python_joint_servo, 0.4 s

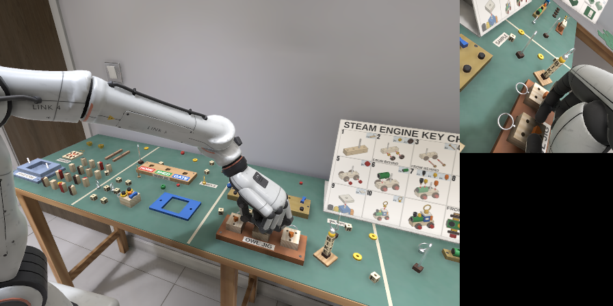R joints 43 4 113 -57 58 65, 387 -438 44, -1 0 -100, -17 -99 0, 9, tips 24 45 154, 25 88 156, 9 63 93, -14 59 82, -32 58 74. Torso joints 364. Camera -124 -455 530, 87 19 -45, 23 -97 2
arm.servo_j([0.744, 0.069, 1.967, -0.995, 1.011, 1.136])
arm.gripper.move(0.009)
arm.move_thumb(0.024, 0.045, 0.154)
arm.move_index(0.025, 0.088, 0.156)
arm.move_middle(0.009, 0.063, 0.093)
arm.move_ring(-0.014, 0.059, 0.082)
arm.move_little(-0.032, 0.058, 0.074)
torso.move(0.364)

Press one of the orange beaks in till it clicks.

arm.servo_j([0.719, -0.018, 1.973, -1.016, 1.063, 1.122])
arm.gripper.move(0.010)
arm.move_index(0.025, 0.089, 0.157)
arm.move_middle(0.009, 0.061, 0.104)
arm.move_ring(-0.014, 0.057, 0.092)
arm.move_little(-0.030, 0.057, 0.081)
